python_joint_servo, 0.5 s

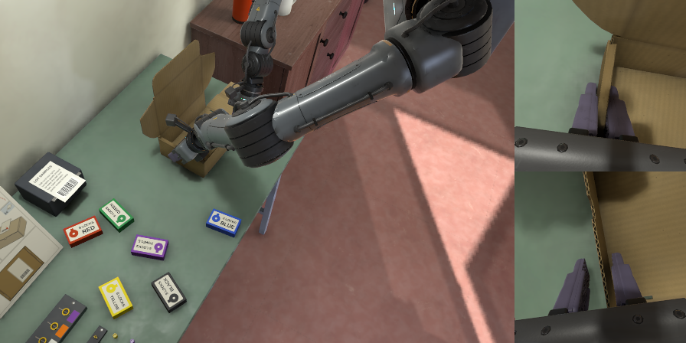R joints 61 23 -121 89 -18 -17 -102, 370 3 821, 12 46 -88, 91 -41 -9, 30. L joints 63 26 -121 78 -10 -30 -75, 532 122 819, 52 -19 -83, -40 -92 -4, 13. Torso joints 583. Base. Camera 320 847 1830, -2 -58 -82, -99 -12 11
right.servo_j([1.060, 0.394, -2.104, 1.550, -0.309, -0.299, -1.781])
right.gripper.move(0.030)
left.servo_j([1.093, 0.456, -2.117, 1.354, -0.174, -0.528, -1.314])
left.gripper.move(0.013)
torso.move(0.583)
base.move(0.000, 0.000, 0.000)

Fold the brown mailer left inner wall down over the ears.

right.servo_j([1.109, 0.526, -1.999, 1.754, -0.391, -0.371, -1.481])
left.servo_j([1.087, 0.473, -2.111, 1.368, -0.176, -0.540, -1.299])
left.gripper.move(0.000)
torso.move(0.582)
